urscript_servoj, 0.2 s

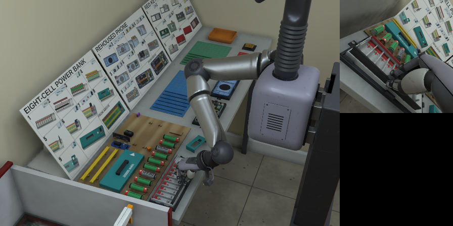R joints 81 -4 56 121 33 99 -40, 298 110 32, 12 4 -99, 99 -5 12, 0, tips 13 36 104, 20 44 106, 5 45 105, -9 36 47. Torso joints 828. Base. Camera -64 1010 1065, 33 -72 -61, -92 -40 -1
servoj([1.4163, -0.0683, 0.9855, 2.1129, 0.5699, 1.7360, -0.6943])
rq_move(255)
set_thumb([0.013, 0.036, 0.104])
set_index([0.020, 0.044, 0.106])
set_middle([0.005, 0.045, 0.105])
set_ring([-0.009, 0.036, 0.047])
set_torso([0.828])
set_base([0.000, 0.000, 0.0000])

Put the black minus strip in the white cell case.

servoj([1.4106, -0.0702, 0.9765, 2.1034, 0.5631, 1.7283, -0.6919])
set_thumb([0.021, 0.076, 0.075])
set_index([0.013, 0.019, 0.091])
set_middle([0.003, 0.024, 0.092])
set_ring([-0.009, 0.037, 0.047])
set_base([0.000, 0.000, -0.0001])
